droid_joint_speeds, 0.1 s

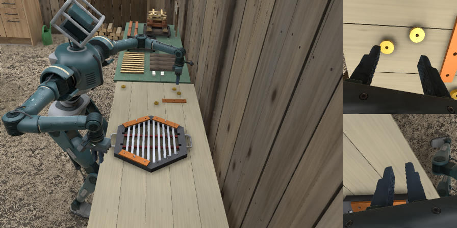R joints 98 88 -94 110 -88 93 -69, 365 -443 141, -1 0 -100, -100 -1 1, 18. L joints 82 67 -84 78 88 -88 21, 489 464 92, 1 -1 -100, 17 -99 1, 56. Torso joints 374. Base. Camera 850 -1198 1037, -18 79 -59, 96 28 7

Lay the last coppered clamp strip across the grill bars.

[0.01, 0.02, 0.01, 0.02, 0.00, 0.00, 0.00, 0.84, 0.00, 0.02, 0.00, 0.04, 0.00, 0.00, 0.01, 0.49, 0.000, 0.023, -0.061, 0.04]
